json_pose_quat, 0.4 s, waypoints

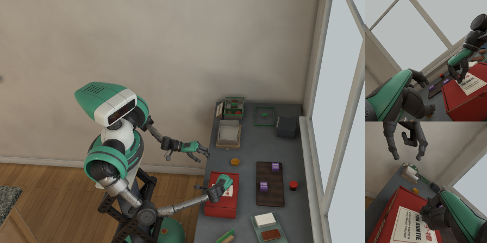R 529 26 99, 13 41 -90, 25 87 43, 0, tips 16 46 122, 25 51 126, 5 48 124, -10 42 57, -22 41 51. L 407 128 189, 62 1 -78, -78 0 -62, 50, tips 14 -14 124, 24 -79 125, 6 -79 125, -10 -40 66, -21 -39 59. Base. Camera 669 -1221 1607, -19 74 -64, 98 17 -10
{"right": {"position": [0.529, 0.026, 0.099], "rotation": [0.034, 0.137, 0.966, 0.216], "gripper": 0.000, "thumb": [0.016, 0.046, 0.122], "index": [0.025, 0.051, 0.126], "middle": [0.005, 0.048, 0.124], "ring": [-0.010, 0.042, 0.057], "little": [-0.022, 0.041, 0.051]}, "left": {"position": [0.407, 0.128, 0.189], "rotation": [0.236, -0.668, 0.667, -0.230], "gripper": 0.050, "thumb": [0.014, -0.014, 0.124], "index": [0.024, -0.079, 0.125], "middle": [0.006, -0.079, 0.125], "ring": [-0.010, -0.040, 0.066], "little": [-0.021, -0.039, 0.059]}, "base": [0.000, 0.000, 0.000]}

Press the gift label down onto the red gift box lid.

{"right": {"position": [0.527, 0.026, 0.101], "rotation": [0.035, 0.137, 0.966, 0.217], "thumb": [0.016, 0.051, 0.119], "index": [0.023, 0.045, 0.123], "middle": [0.005, 0.045, 0.123], "ring": [-0.010, 0.042, 0.060], "little": [-0.021, 0.041, 0.054]}, "left": {"position": [0.407, 0.129, 0.189], "rotation": [0.235, -0.668, 0.668, -0.229], "thumb": [0.015, -0.014, 0.124], "index": [0.024, -0.080, 0.125]}}
